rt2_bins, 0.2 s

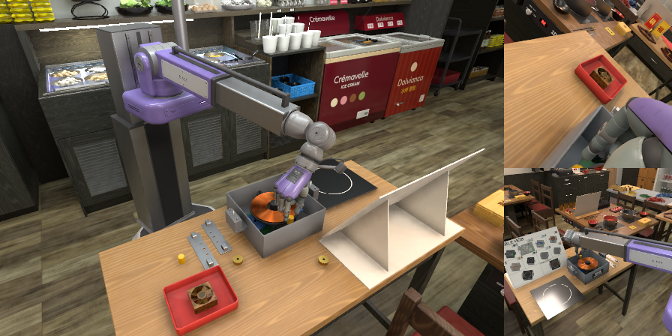R 785 -80 97, 0 1 -100, -8 -100 0, 12, tips 15 25 122, 15 70 123, 6 36 87, -9 31 78, -18 32 70. Base. Camera 1161 -621 668, -59 60 -54, 71 70 0

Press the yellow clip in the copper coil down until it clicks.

0 128 133 133 128 128 128 221 128 128 128 128 128 128 128 128 128 128 128 128 128 128 128 128 128 128
